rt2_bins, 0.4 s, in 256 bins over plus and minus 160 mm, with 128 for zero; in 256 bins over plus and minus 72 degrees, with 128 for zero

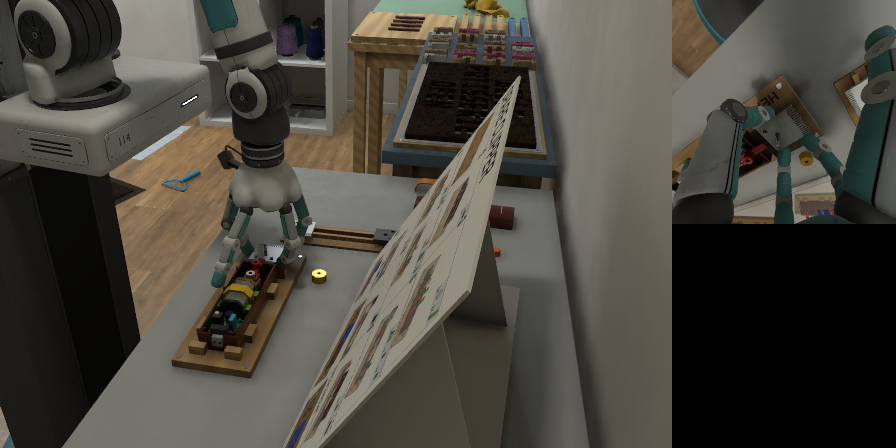R 384 -33 836, 0 0 -100, 99 13 0, 46, tips 0 -31 147, 110 -36 130, 18 25 147, -18 25 146, -112 -37 129. Base. Camera 770 -790 1364, -30 81 -50, 94 34 0

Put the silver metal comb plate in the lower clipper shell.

0 128 128 128 128 128 128 159 128 121 129 128 128 128 131 133 129 125 133 129 128 128 128 128 128 128
